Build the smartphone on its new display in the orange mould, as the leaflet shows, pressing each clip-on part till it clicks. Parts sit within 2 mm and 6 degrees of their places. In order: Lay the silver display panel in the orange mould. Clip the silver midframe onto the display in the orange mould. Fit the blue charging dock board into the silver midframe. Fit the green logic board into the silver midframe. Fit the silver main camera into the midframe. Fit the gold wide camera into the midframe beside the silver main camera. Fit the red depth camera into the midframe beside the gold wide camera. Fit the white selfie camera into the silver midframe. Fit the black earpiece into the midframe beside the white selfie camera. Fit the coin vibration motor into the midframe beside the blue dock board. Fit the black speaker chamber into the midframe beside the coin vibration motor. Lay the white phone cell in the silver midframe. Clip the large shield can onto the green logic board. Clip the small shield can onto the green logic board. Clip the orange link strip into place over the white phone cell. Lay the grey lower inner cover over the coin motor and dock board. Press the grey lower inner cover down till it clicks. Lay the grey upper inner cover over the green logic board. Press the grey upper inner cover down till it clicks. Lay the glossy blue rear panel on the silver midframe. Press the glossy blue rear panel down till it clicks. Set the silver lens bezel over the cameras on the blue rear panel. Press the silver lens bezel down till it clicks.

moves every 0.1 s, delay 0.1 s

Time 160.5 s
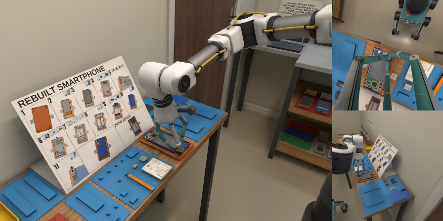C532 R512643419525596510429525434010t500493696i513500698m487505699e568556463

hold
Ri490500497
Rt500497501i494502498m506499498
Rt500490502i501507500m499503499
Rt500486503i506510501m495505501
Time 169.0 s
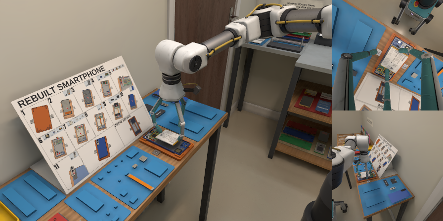C532 R508638435505600501442504418077t500458700i541521700m459521700e586551474

Ri474496495m526495495
Ri473496495m527495495
Rm528495495
R500502498i472496495m529495495
R499508496500499499500i471496495
R499511495i470496494m530495494
R499509496m531495494
R500506498i469496494m532495494
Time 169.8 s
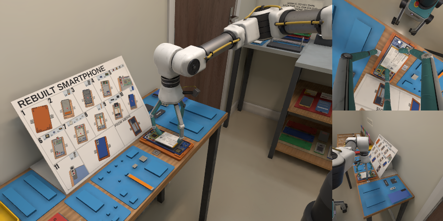C532 R507641435506600501443504418077t500458700i541522700m459522700e585552474

R501504498i468495494m533495494
R501503499i467495494m533495493
R500501500i467495493m534495493
R501499501i466495493m535494493
R501499502i465495493
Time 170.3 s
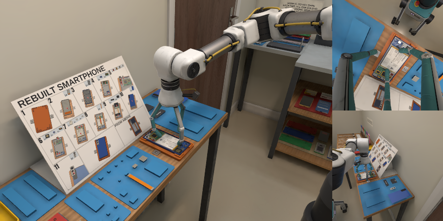C532 R508643435506600501443504418077t500458700i541522700m459522700e584553473

Ri464495493m536494492
R499499501i463495492m537494492
R499499499502500500500m538494492
R500500498505500501500i462495492m538494491
R501500496506500501500i461494492m539494491
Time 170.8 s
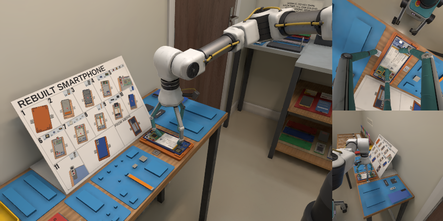C532 R507643436506600503443505418077t500458700i541522700m459522700e585553473

Ri460494491m540494491
R500499498
Ri459494491m541494491
Ri458494491
Ri458494490m542494490
Rt500493500i463498492m536498492
Rt500490500i466500493m533500493
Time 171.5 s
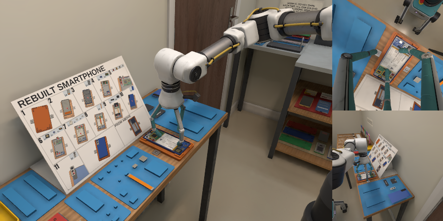C532 R507644435505600507443508418077t500457700i541522700m459522700e583553473

Ri467501493m532500493
Ri468500494m531500494
Ri469500494
Rm530500494
Ri470500494m529500494
Ri471500495m528500495
Ri472501495m527500495
Rm526500496
Ri473501495m525500496
Ri474501496m524500496
Ri475501496
